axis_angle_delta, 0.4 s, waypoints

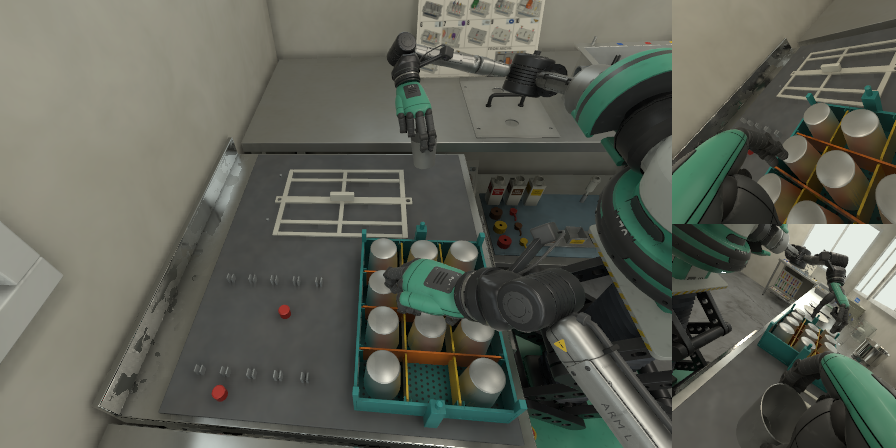R 420 -317 121, -17 25 -95, -10 96 27, 50, tips 15 13 124, 24 78 125, 6 79 125, -9 40 61, -21 40 55. L 453 114 126, 2 -13 -99, -83 55 -9, 80, tips 15 1 125, 23 -94 126, 6 -95 126, -10 -41 64, -22 -40 57. Base. Camera 533 398 624, 11 -66 -74, -99 -9 -7

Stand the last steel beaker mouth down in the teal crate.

right position: 4.8 5.8 3.5; rotation: 0.42 0.75 -0.51 26.6; gripper: 3.6; thumb: 0.2 2.3 -0.4; index: -0.1 -1.2 -0.2; middle: 0.0 -1.1 -0.3; ring: 0.0 0.0 -0.4; little: 0.0 0.0 -0.3
left position: 2.9 -3.5 3.4; rotation: -0.67 0.04 0.75 28.8; gripper: 8.0; thumb: 0.0 0.0 0.0; index: 0.0 0.0 0.0; middle: 0.0 0.0 0.0; ring: 0.0 0.1 0.2; little: 0.1 0.0 0.2
base: 0.0 0.0 0.0
